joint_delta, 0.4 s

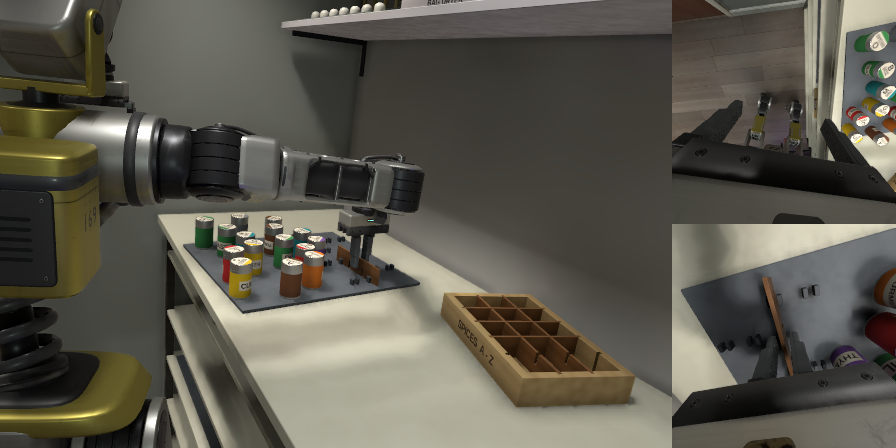R joints 66 76 -71 77 -94 84 157, 421 -525 38, 0 0 -100, -39 92 0, 18. L joints 117 20 -91 93 -64 97 -106, 402 37 272, 0 0 -100, 0 -100 0, 110. Torso joints 395. Base. Camera -685 -275 444, 95 -16 -27, -14 -99 10

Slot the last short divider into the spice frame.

R499500500501500498500482 B500500500
